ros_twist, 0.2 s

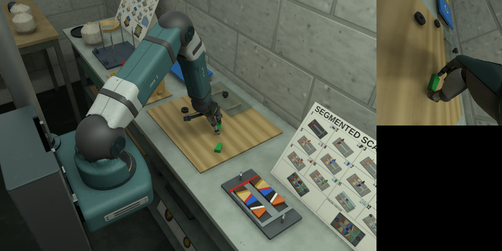R 584 244 28, 26 -22 -94, 65 76 0, 33, tips 15 14 124, 15 80 125, 6 44 74. Base. Camera -55 -600 939, 38 65 -65, 86 -52 -2

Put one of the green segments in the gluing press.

twist: {linear: {x: 0.002, y: 0.000, z: -0.003}, angular: {x: 0.00, y: 0.00, z: 0.00}}
gripper: {position: 0.032}
thumb: {thumb_x: -0.001, thumb_y: 0.013, thumb_z: 0.000}
index: {index_x: 0.000, index_y: -0.013, index_z: 0.000}
middle: {middle_x: 0.000, middle_y: 0.000, middle_z: 0.000}
cmd_vel: {linear: {x: 0.000, y: 0.000}, angular: {z: 0.00}}
